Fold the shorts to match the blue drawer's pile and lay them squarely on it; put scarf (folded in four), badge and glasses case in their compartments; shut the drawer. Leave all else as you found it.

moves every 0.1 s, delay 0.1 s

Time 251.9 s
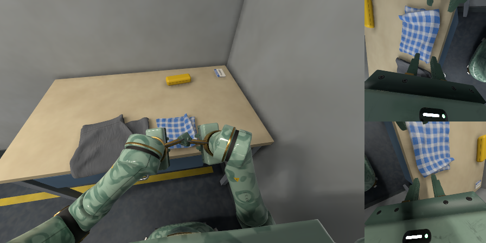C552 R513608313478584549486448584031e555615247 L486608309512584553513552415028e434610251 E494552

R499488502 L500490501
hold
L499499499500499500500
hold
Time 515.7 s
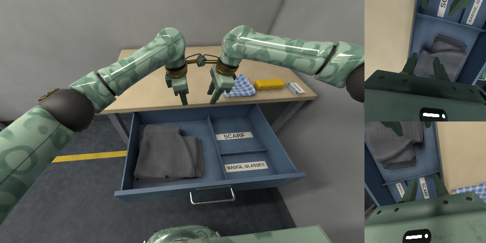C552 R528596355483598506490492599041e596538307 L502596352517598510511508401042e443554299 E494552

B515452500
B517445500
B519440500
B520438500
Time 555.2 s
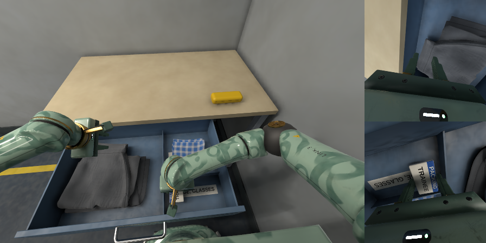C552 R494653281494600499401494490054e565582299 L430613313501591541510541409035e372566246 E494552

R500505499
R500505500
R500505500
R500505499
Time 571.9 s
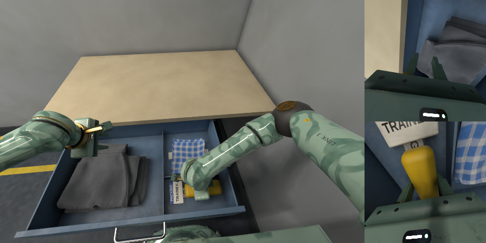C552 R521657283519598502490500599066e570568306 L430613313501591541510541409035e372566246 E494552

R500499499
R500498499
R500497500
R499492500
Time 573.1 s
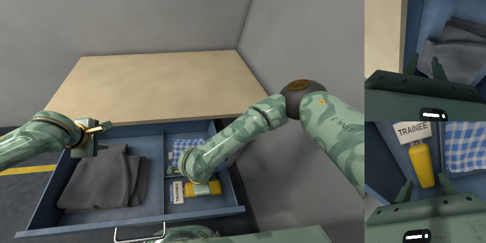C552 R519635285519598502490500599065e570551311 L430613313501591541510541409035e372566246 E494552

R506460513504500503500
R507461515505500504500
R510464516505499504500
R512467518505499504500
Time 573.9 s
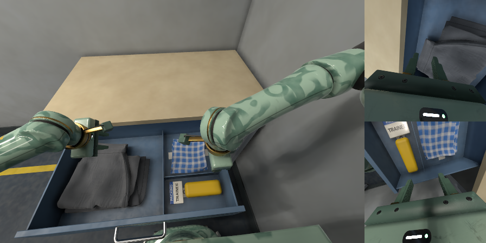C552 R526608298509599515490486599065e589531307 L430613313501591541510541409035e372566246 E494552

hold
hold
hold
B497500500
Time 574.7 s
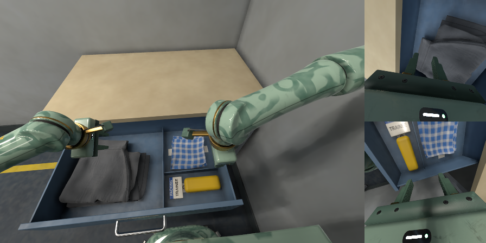C552 R527606299508598515490486598065e590530306 L430613313501591541510541409035e372566245 E494552

B445500499
B439501499
B436501499
B435500499
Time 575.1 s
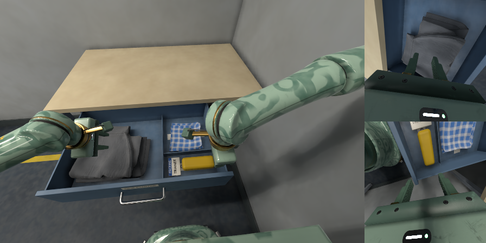C552 R527606299508598516490485598065e589530307 L430613313501591541510541409035e372566245 E494552

B438500499
B443500499
B451500499
B461500499
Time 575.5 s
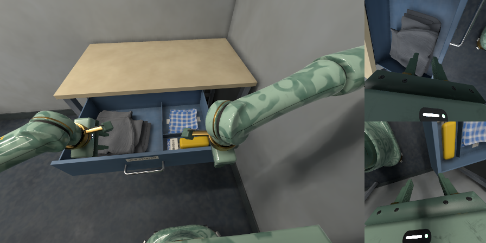C551 R527606299508598516490485598065e589531308 L430613313501591541510541409035e372567246 E494552

B472501499
B485501500
hold
hold
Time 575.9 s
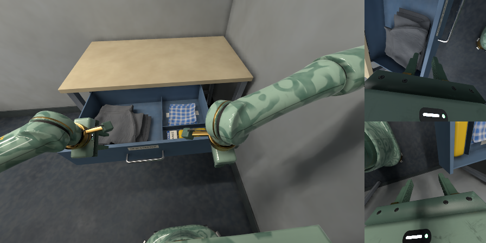C552 R527606299508598516490485598065e590531307 L430613313501591541510541409035e372567246 E494552

hold
R501499499
hold
hold
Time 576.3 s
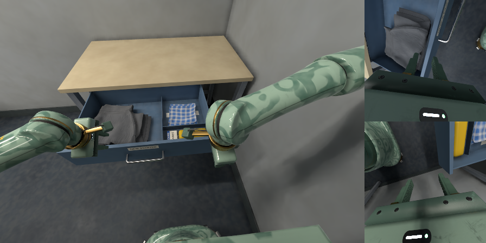C552 R527606299508598516490485598065e590530307 L430613313501591541510541409035e372566246 E494552

hold
L505503497502500501500
L511508495504499501500
L518512493505499502500
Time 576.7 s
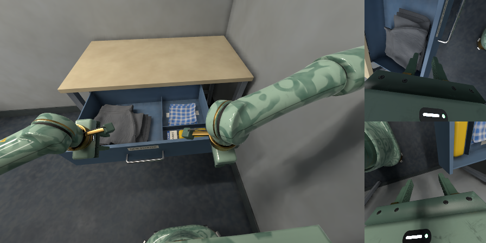C552 R527606299508598516490485598065e590530307 L432615312500590544510543410035e373568246 E494552

L521515491506499503500
L523517490507498503500
L523517489507498503500
L522517489508499503500
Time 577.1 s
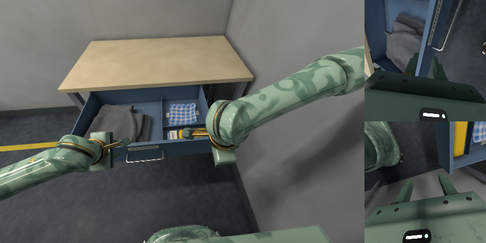C552 R527606299508598516490485598065e590530307 L441622308496585552510552415035e379579247 E494552

L521518489508499503500
L520519488509500502500
L519519488510500501500
L518520488510500501500
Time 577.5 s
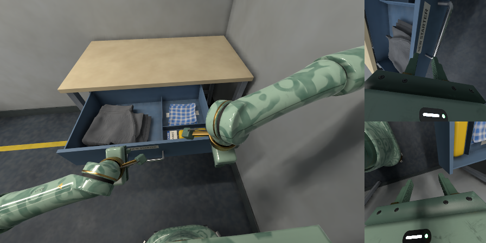C552 R527606299508598516490485598065e590530307 L450630303493578563509563423035e386589244 E494552

L518520490510500501500
L515520494510500501500
L513519499509500501500
L509516504507500501500
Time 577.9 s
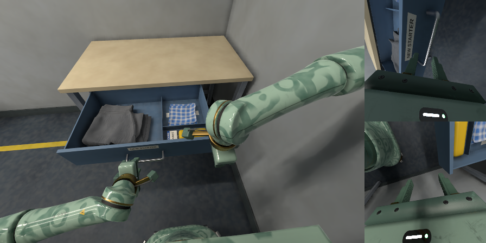C552 R527606299508598516490485598065e590530307 L457638301491568573508574433035e392596241 E494552

L505512507504501501500
L501507505502501500500
hold
hold
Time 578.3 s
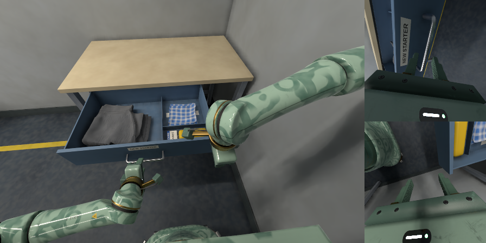C552 R527606299508598516490485598065e590530307 L458642303492564576507576436035e394597241 E494552

hold
L500502503
L500505506
L501508508e503500508
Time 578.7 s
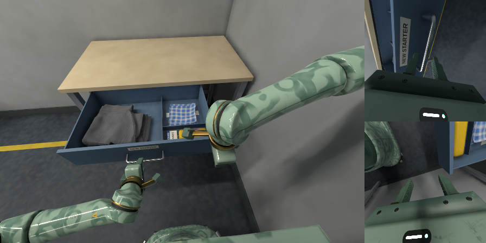C552 R527606299508598516490485598065e590530307 L458643304492565576507576436035e394597242 E494552

L501510510500499500500e504500509
L500511511
L499511511
L499510511
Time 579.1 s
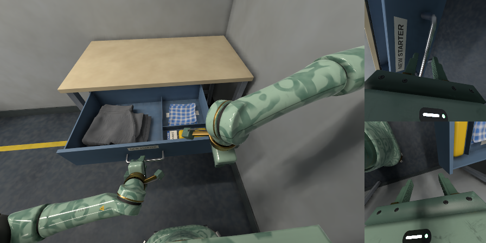C552 R527606299508598516490485598065e590530307 L458648309491565576508576436035e396597245 E494552

L499510511
L499508510
L499506507
L500503504
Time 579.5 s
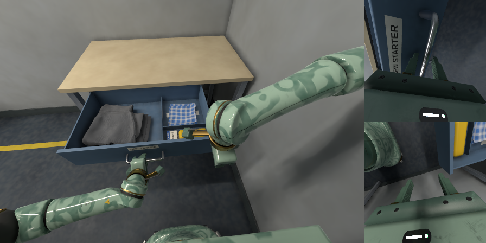C552 R527606299508598516490485598065e590530307 L457652313491564576507576436035e397597247 E494552

hold
L500499500
hold
L500499500500500500487
hold
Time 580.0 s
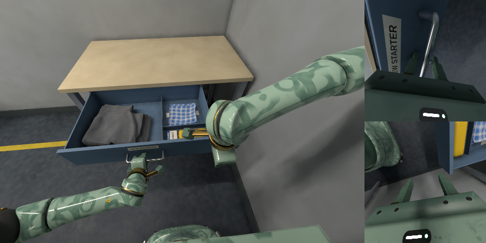C552 R527606299508598516490485598065e590530307 L458652313491565576507576436027e397597247 E494552

L500500500500501500473
hold
hold
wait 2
L500501499500500500500
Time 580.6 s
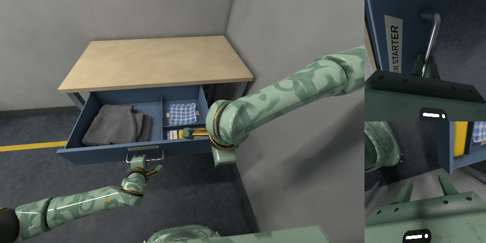C552 R527606299508598516490485598065e590530307 L458652314492564576508577436012e397597248 E494552

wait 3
B501500500
B502500500
L500501499 B504500500
B505500500
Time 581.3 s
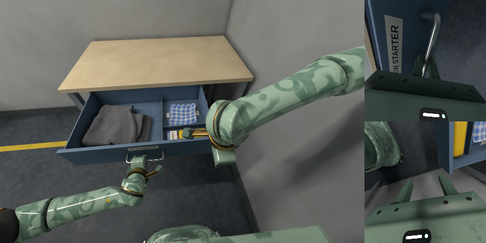C552 R527606299508598516490485598065e590531307 L458652313492564576508577436012e397597247 E494552

B506500500
B508500500
B509500500
B509500500
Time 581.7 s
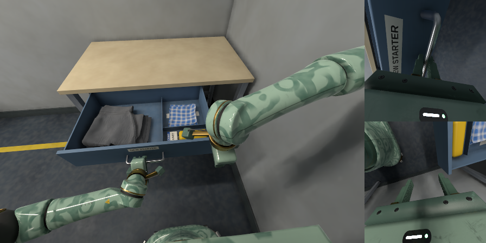C552 R527606299508598516490485598065e590531307 L458652313492565576508576436012e397597247 E494552

B510500500
B511500500
B511500500
B510500500
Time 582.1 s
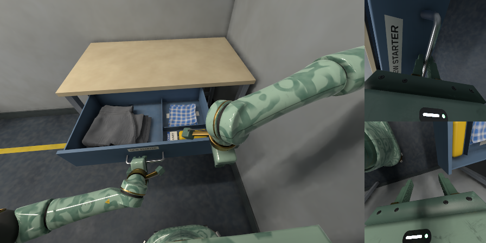C552 R527606299508598516490485598065e590531307 L458652313492565576508576436012e397597247 E494552

B510500500
B509500500
B509500500
B508500500
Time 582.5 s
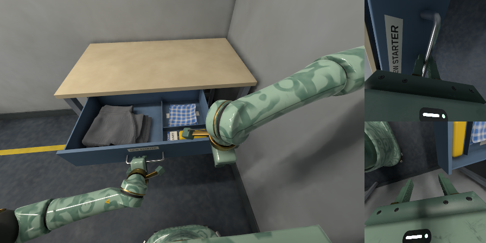C552 R527606299508598516490485598065e590531307 L458652313492565576508576436012e397597247 E494552

B507500500
B505500500
B504500500
B503500500
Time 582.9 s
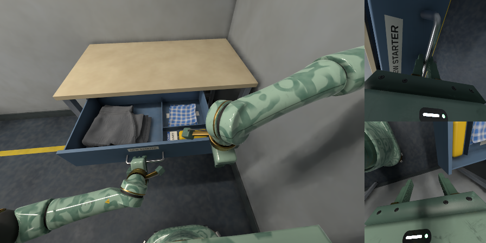C552 R527606299508598516490485598065e590531307 L458652313492565576508576436012e397597247 E494552

hold
hold
B502500500
B504500500
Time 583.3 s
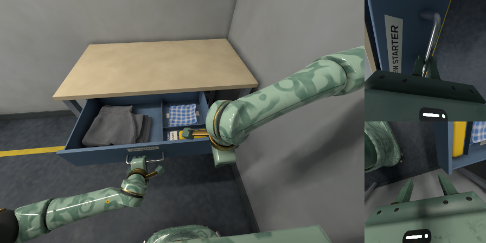C551 R527606299508598516490485598065e590531307 L458652313492565576508576436012e397597248 E494552

B506500500
B507500500
B508500500
B508500500
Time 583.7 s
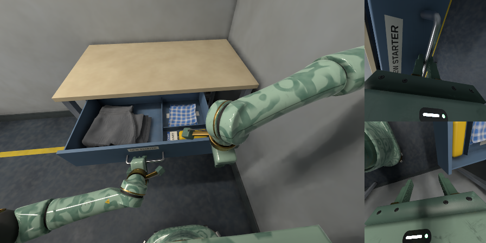C552 R527606299508598516490485598065e590531307 L458652313492565576508576436012e397597247 E494552

B509500500
B510500500
B511500500
B511500500
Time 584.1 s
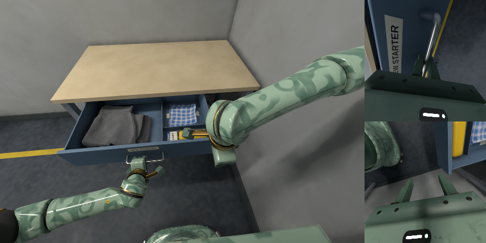C552 R527606299508598516490485598065e590531307 L458652313492565576508576436012e397597247 E494552

B510500500
B509500500
B509500500
B508500500
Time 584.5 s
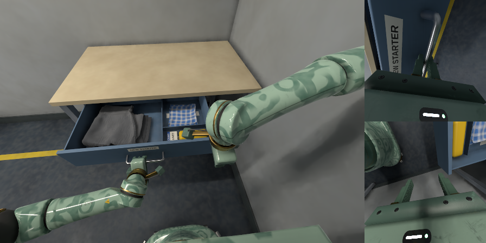C552 R527606299508598516490485598065e590531307 L458652313492565576508576436012e397597247 E494552

B507500500
B505500500
B504500500
hold
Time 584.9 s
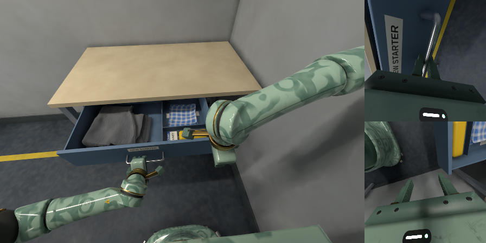C552 R527606299508598516490485598065e590531307 L458652313492565576508576436012e397597247 E494552

hold
B502500500
B505500500
B507500500
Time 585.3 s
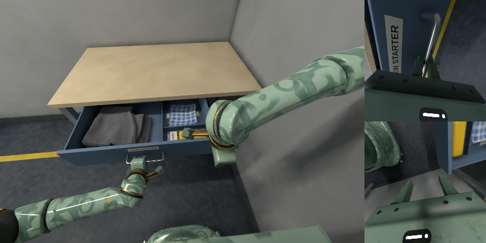C551 R527606299508598516490485598065e590531307 L458652313492565576508576436012e397597247 E494552

B509500500
B509500500
B509500500
B507500500
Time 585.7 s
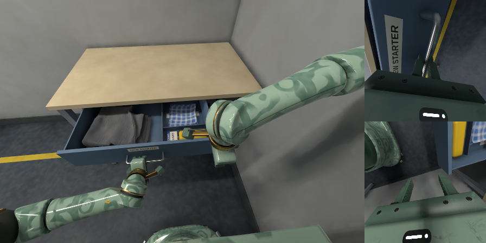C552 R527606299508598516490485598065e590531307 L458652313492565576508576436012e397597247 E494552

B504500500
hold
hold
hold
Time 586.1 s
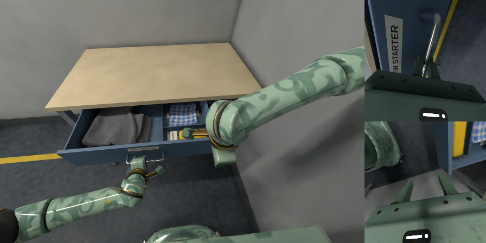C552 R527606299508598516490485598065e590530307 L458652313492565576508576436012e397597247 E494552

hold
L500500502500500500500
L499500507
L498500514
L497500523
L497500528
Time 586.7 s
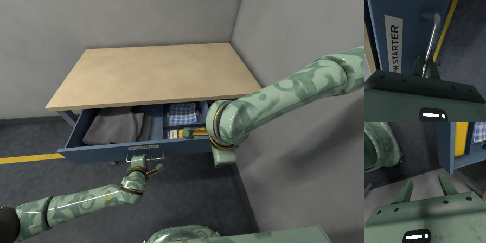C552 R527606299508598516490485598065e590531307 L457652317492565576508576436012e397596250 E494552

L497500530
L497499529
L497499528
L497499528
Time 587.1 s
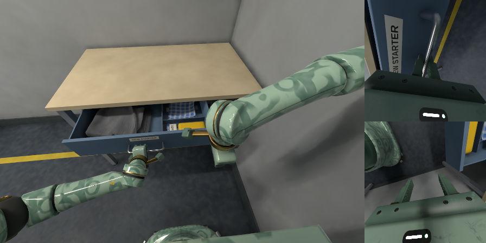C552 R527606299508598516490485598065e590530307 L456652328492565576508576435012e399595255 E494552

L497499529
L497499528
L497499528
L497499528
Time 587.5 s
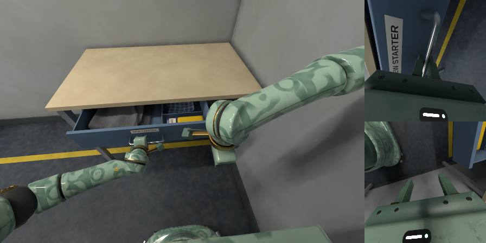C552 R527606299508598516490485598065e590530307 L455652339492565576508576436012e401593260 E494552

L497499528
L497499528
L497499528
L497499528
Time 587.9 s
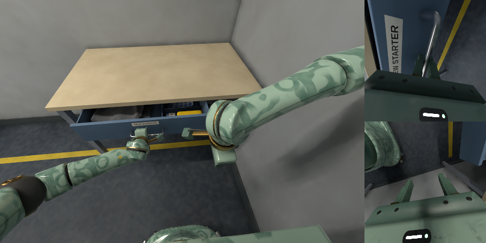C552 R527606299508598516490485598065e590530307 L454652350492565576508576436012e405591266 E494552

L497499528
L497499526
L497499522
L498499516
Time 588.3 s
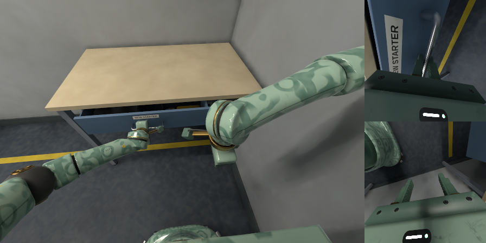C552 R527606299508598516490485598065e590530307 L453652360492565576508576436012e409589271 E494552

hold
hold
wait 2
L499499503
L499498504
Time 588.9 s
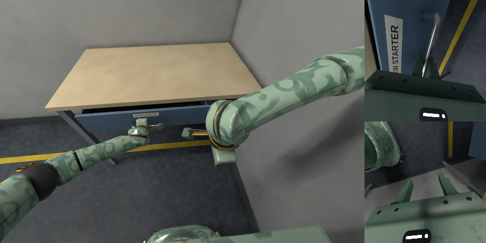C552 R527606299508598516490485598065e590530307 L453652361492565576508576436012e410589272 E494552

L499498506
L499498507
L499498508
L499498508
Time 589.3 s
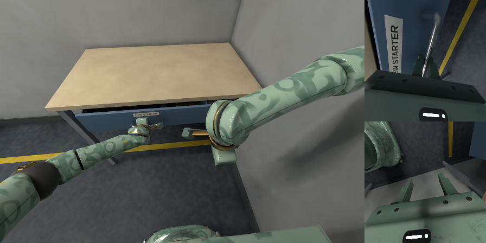C552 R527606299508598516490485598065e590530307 L452652363492565576508576436012e411589273 E494552

L499498508
L499498507
L499498507
L498498507
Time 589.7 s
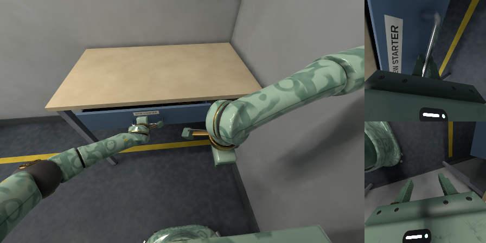C552 R527606299508598516490485598065e590530307 L452652365492565576508576436012e412588274 E494552

L499498508
L499498508
L499498508
L499498507
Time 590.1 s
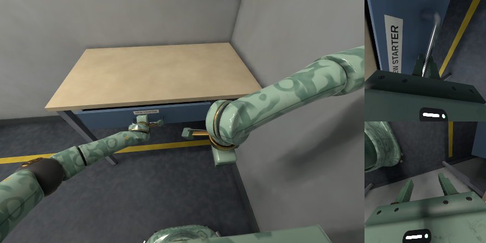C552 R527606299508598516490485598065e590530307 L452652367492565576508576436012e413588275 E494552

L499498507
L499498507
L499498508
L499498508
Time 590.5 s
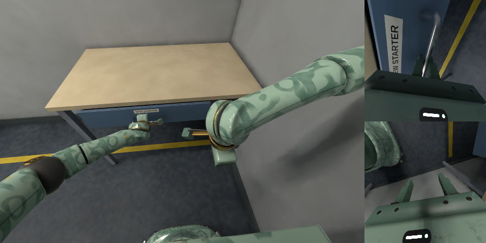C552 R527606299508598516490485598065e590530307 L452652369492565576508576436012e414587276 E494552

L499498508
L499498507
L499498507
L499498507
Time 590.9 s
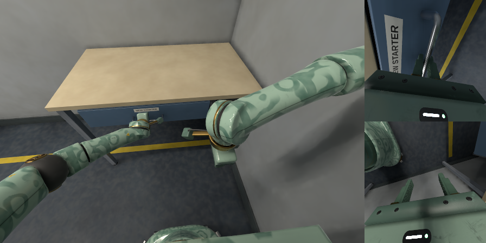C552 R527606299508598516490485598065e590530307 L452652371492565576508576436012e415587277 E494552

L499498507
L499498507
L499498508
L499498508
